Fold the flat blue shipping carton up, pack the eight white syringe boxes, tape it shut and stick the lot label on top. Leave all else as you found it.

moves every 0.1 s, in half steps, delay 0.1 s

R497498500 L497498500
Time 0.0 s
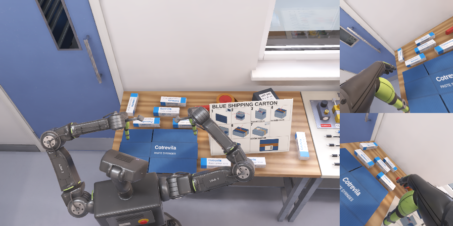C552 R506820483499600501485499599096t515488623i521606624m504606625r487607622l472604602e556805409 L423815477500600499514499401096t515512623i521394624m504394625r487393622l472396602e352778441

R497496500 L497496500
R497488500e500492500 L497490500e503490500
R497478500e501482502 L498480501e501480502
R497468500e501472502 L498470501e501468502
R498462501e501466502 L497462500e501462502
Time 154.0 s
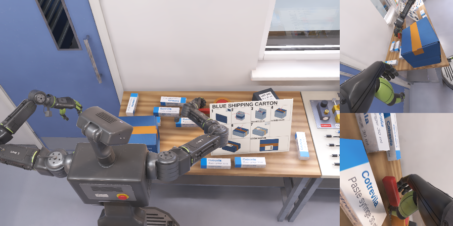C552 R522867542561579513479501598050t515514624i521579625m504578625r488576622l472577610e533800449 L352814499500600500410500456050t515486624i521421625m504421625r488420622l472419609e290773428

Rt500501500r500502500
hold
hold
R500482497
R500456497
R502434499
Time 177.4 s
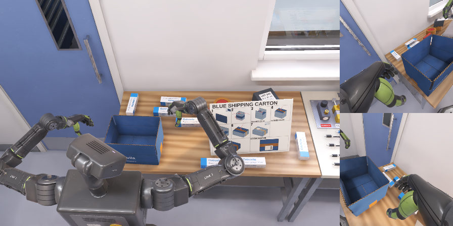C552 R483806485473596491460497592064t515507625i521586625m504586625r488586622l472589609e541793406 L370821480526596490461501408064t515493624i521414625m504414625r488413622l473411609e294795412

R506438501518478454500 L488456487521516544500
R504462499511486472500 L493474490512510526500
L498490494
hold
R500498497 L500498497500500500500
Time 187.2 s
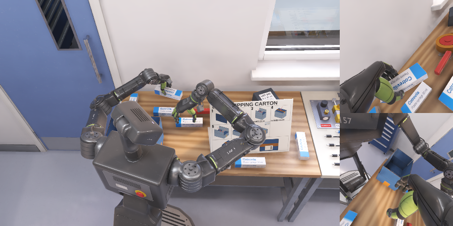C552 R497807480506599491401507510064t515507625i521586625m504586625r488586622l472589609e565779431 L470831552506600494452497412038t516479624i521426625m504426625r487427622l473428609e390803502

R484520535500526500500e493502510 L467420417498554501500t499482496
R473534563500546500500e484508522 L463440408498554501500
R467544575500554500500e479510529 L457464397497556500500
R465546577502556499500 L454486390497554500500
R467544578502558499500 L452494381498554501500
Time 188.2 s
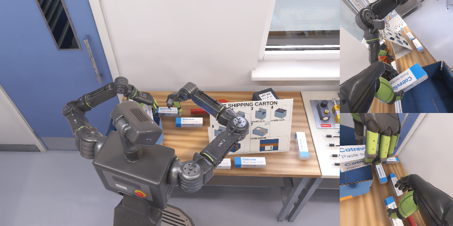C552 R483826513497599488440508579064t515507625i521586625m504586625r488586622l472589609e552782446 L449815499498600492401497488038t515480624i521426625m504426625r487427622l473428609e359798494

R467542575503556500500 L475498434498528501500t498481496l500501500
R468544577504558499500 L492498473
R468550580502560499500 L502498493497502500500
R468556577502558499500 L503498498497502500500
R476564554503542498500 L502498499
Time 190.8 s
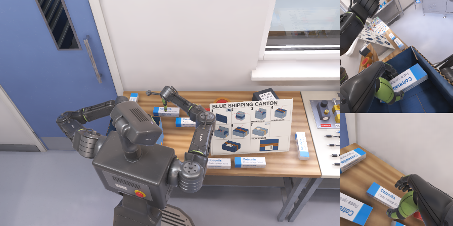C552 R469852544491599494510507599064t515507625i521586625m504586625r488586622l472589609e520792462 L443839485496600491401497511039t515480624i521427625m504426625r487427622l473428609e350807484

L500584497
L500584497
L500568497
L502540496
L502524496
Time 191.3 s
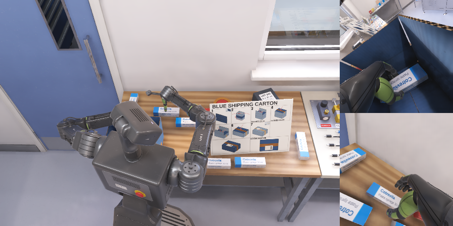C552 R470852544491599494510507599064t515507625i521586625m504586625r488586622l472589609e520792462 L443863484496599491401497511039t515480624i521427625m504426625r487427622l473428609e349813479

L502520499
L502514499
hold
L500500497
hold
Li500510498l499501500
R519482475500486500500 Lt500491498i500505499m500502499r500501500
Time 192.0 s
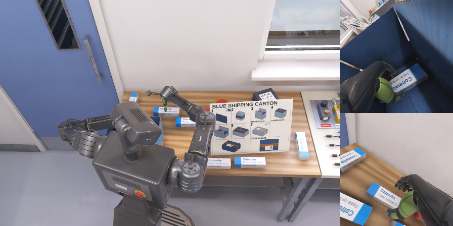C552 R470852544491599494510507599064t515507625i521586625m504586625r488586622l472589609e520792462 L443867484496600491401497511038t515480624i521427625m504426625r487427621l473428609e349815478

R548456441500464500500e595474470 Lt500501500i500499500m500499500r500499500l500499500
R571438418500452500500e622462452 Lt500503500i500498500m500498500r500498500l500497500
R575434410498448501500 L502500496501500502500t500504500i500496500m500496500r500496500l500495500
R571434411498448501500 L500468497t500503500i500496500m500495500r500495500l500495500
R569434412498448501500 L499418498m500498500
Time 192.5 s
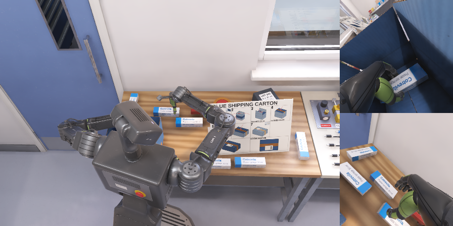C552 R482841529494599492479507598064t515507625i521586625m504586625r488586622l472589609e543786452 L444867484496600492401497511044t515484624i521424625m504424625r487425622l472426609e350815478

R569434412498446501500 L497384500t500502500l500495500
R571434411498446501500 L499378498t500501500
R571434411498448501500 L500378497m500500501
R571434411497448502500 L502376496t500499500
R569434412497446502500e540478437 L500376497498494501500
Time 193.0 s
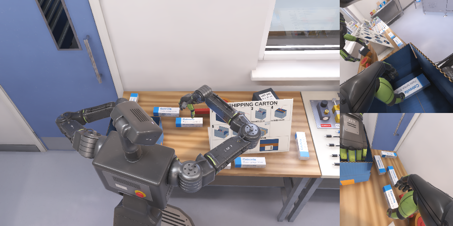C552 R501824505498599490436507576064t515507625i521586625m504586625r488586622l472589609e564780432 L443839485496600492401497511049t515486624i521422625m504422625r487421622l472419609e350806484

R569434412498446501500 L500378497498484501500
R571432411498446501500 L503386500500476500500
R571432411498446501500 L511400504500468500500
R569434412498448501500 L532424519497460500500
R570434414497448500500 L556448538497456500500
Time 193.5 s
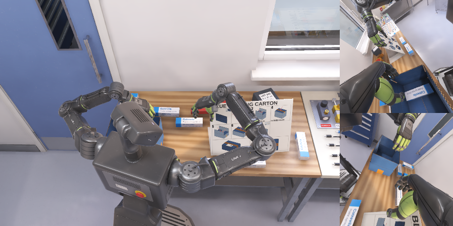C552 R521807482503599490407506536064t515507625i521586625m504586625r488586622l472589609e573776415 L445808485497600492400497493049t515485624i521422625m504422626r487421622l472419609e356794494

R553450434497460500500 L578472553498456501500
R523476470 L592490561500458500500
L597498565500458500500
L597500565500456500500
R498498497 L597500565502456499500
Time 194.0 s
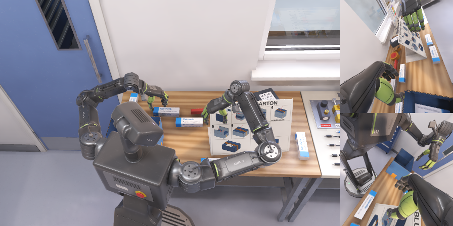C552 R532797469506599491401507510064t515507625i521586625m504586625r488586622l472589609e575774408 L466801500500599489411495454049t515485624i521422625m504422626r487421622l472419609e379789504

L597500565503458500500
L592504561503458500500
L585514559502456499500
L566536548502456499500
L544562532502456499500
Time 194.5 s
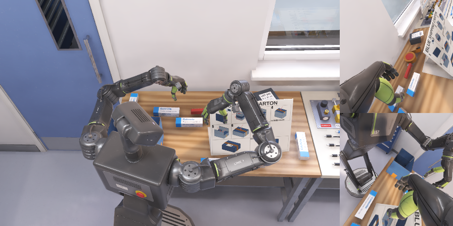C552 R532797469506599490401507510064t515507625i521586625m504586625r488586622l472589609e575774408 L492802517504599490437494423048t515485624i521421625m504422626r487421622l472419609e406785507

L522590519502456499500e532536489
L505610506502456499500e518548487
L497624500500456500500
L496632498500454500500
L499628498500462500500
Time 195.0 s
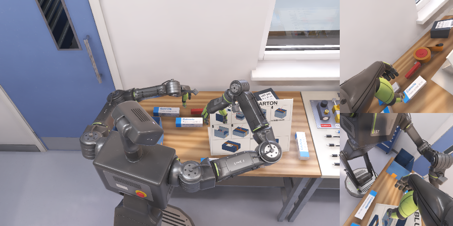C552 R532797469506599490401507510064t515507625i521586625m504586625r488586622l472589609e575773408 L499827522507599492473494404048t515485624i521421625m504422626r487421622l472419609e414795503

L499610498502476499500
L498574497502488499500e506532485
L496530498
hold
hold
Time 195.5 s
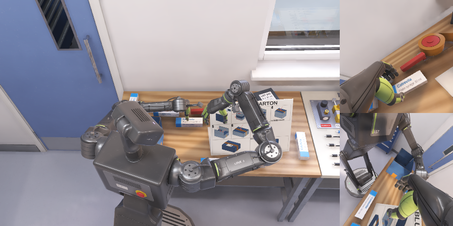C552 R532797469506599490401507510064t515507625i521586625m504586625r488586622l472589609e575773408 L499852522508599494494495400048t515485624i521421625m504422626r487421622l472419609e416807498

R497498500
hold
hold
R496498501 L496496501
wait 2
L496500498t500501500i500499500m500499500r500499500l500499500
L496516501t500508500i500492500m500492500r500492500l500493500
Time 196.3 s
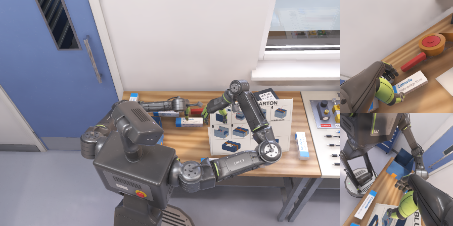C552 R532797469506599490401507510064t515507625i521586625m504586625r488586622l472589609e575773409 L499851522509599494494495400048t515485624i521421625m504422626r487421622l472419609e416807498

L496532501500502500500
L496540501
L496540501500502500500l500498500
L497540500
L499536498
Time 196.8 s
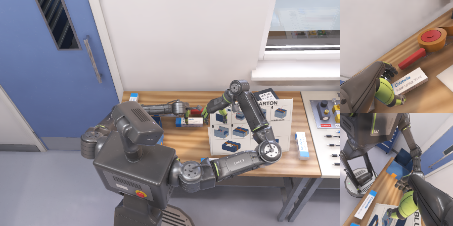C552 R532797469506599490401507510064t515507625i521586625m504586625r488586622l472589609e575773409 L498860523508599494492495400064t515493624i521414625m504414626r487413622l472411609e415811497

L498530497
L499518498
L497514500
L497514500
hold
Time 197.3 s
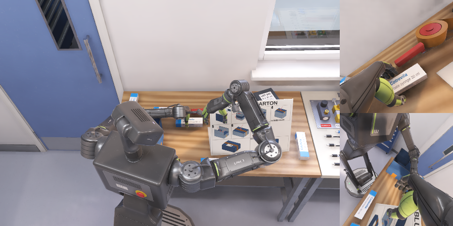C552 R532797469506599490401507510064t515507625i521586625m504586625r488586622l472589609e575773409 L498868523508599494492495400064t515493624i521414625m504414626r487413622l472411609e416814495

L499500498
hold
hold
Lt500494500i500506500m500506500r500506500l500504500
Lt500488500i500512500m500512500r500512500l500510500
Lt500488500i500512500m500512500r500512500l500510500
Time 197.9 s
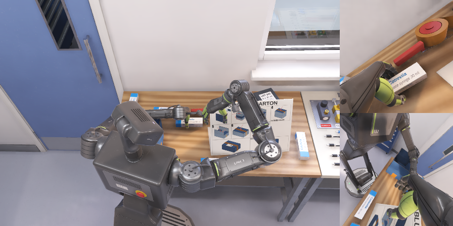C552 R532797469506599490401507510064t515507625i521586625m504586625r488586622l472589609e575773409 L498869523508599494492495400058t515490624i521417625m504417626r487416622l472414610e416815494

Lt500489500i500510500m500506500r500510500l500510499
Lt500497500m500505500l500504500
Li500502499m500502499r500505500l500506500
Lt501490498i499505499m500503499r500501500
Lt502481496i499508498m500504498r500502500
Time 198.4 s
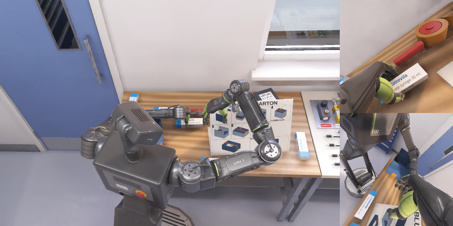C552 R532797469506599490401507510064t515507625i521586625m504586625r488586622l472589609e575773409 L498869523508599494492495400041t515483625i521427625m504427625r487429622l472427609e416815494

Lt501480496i500509499
Lt501480496i500512498m500507499r501503499l500503500
L496490498i500513498
L496448498t500481496e499474516
L497400500500504500500e499454526
